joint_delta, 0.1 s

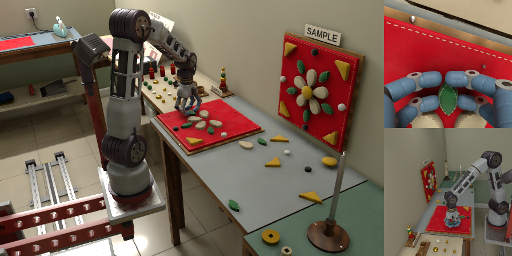R joints -37 11 120 0 49 14, 660 259 22, 0 -1 -100, 91 41 0, 3, tips 18 -14 127, 18 5 125, -18 19 130, -18 -19 130. Torso joints 199. Base. Camera 206 -1093 756, 28 82 -50, 93 -35 -5

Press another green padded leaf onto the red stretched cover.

R500511510500477499499t500500500i500500500m500486493r500513494 B500500500
